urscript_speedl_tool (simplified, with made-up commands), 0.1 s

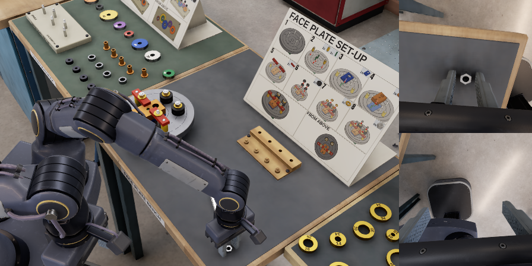R -198 736 413, 0 100 0, -35 0 -94, 110. L 61 1033 641, 0 100 0, -81 0 -58, 29. Base. Camera 1046, -1 70 71, 100 1 0

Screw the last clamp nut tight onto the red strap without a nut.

right: speedl(in_tool([0.000, 0.000, 0.000, 0.00, 0.00, 0.00]), a=5)
right: rq_move(0)
left: speedl(in_tool([0.001, 0.004, 0.001, -0.01, -0.02, 0.00]), a=5)
left: rq_move(255)
set_base([0.000, 0.000, 0.00])
